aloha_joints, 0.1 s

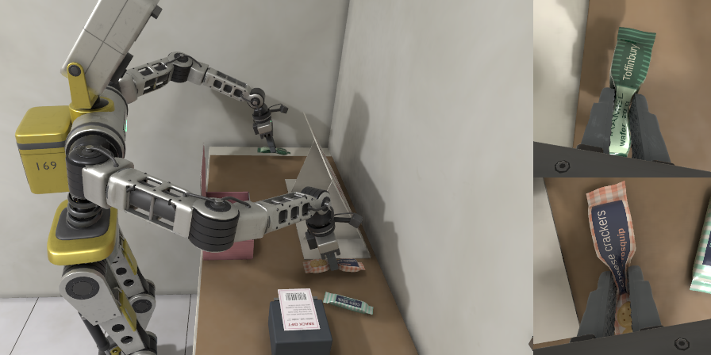R joints 85 43 -98 73 76 -63 -136, 602 -298 59, 34 -5 -94, -16 -99 0, 14. L joints 98 44 -121 67 -76 49 5, 608 331 68, 33 -9 -94, -25 -97 0, 16. Torso joints 468. Base. Camera 194 -1031 808, 24 82 -52, 97 -25 6
[1.702, 0.766, -2.104, 1.165, -1.325, 0.859, 0.086, 0.15, 1.479, 0.756, -1.715, 1.281, 1.319, -1.092, -2.368, 0.12, 0.468, 0.000, 0.000, 0.000]

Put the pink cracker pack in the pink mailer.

[1.702, 0.766, -2.104, 1.164, -1.325, 0.860, 0.086, 0.15, 1.495, 0.762, -1.706, 1.290, 1.328, -1.115, -2.374, 0.12, 0.468, 0.000, 0.000, 0.000]
